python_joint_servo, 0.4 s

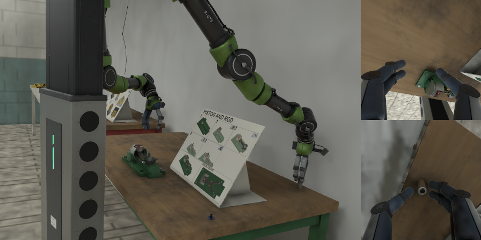R joints 26 33 31 37 -41 116, 613 -434 47, -6 -1 -100, -96 -26 6, 29, tips 0 -24 146, 12 23 146, -12 23 146. L joints 22 -1 92 46 -108 84, 415 259 135, -11 -14 -98, 11 -99 13, 62, tips 0 40 146, 12 -39 147, -12 -39 147. Torso joints 830. Base. Camera -572 -1014 451, 67 73 -17, 74 -67 6
right.servo_j([0.446, 0.577, 0.541, 0.638, -0.707, 2.030])
right.gripper.move(0.029)
right.move_thumb(0.000, -0.024, 0.146)
right.move_index(0.012, 0.023, 0.146)
right.move_middle(-0.012, 0.023, 0.146)
left.servo_j([0.382, -0.011, 1.600, 0.803, -1.877, 1.470])
left.gripper.move(0.062)
left.move_thumb(0.000, 0.040, 0.146)
left.move_index(0.012, -0.039, 0.147)
left.move_middle(-0.012, -0.039, 0.147)
torso.move(0.830)
base.move(0.000, 0.000, 0.000)

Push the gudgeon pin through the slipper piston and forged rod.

right.servo_j([0.446, 0.576, 0.542, 0.637, -0.708, 2.031])
right.gripper.move(0.014)
right.move_thumb(0.000, -0.014, 0.146)
right.move_index(0.012, 0.015, 0.146)
right.move_middle(-0.012, 0.015, 0.146)
left.move_middle(-0.012, -0.040, 0.147)
base.move(0.000, 0.000, -0.001)
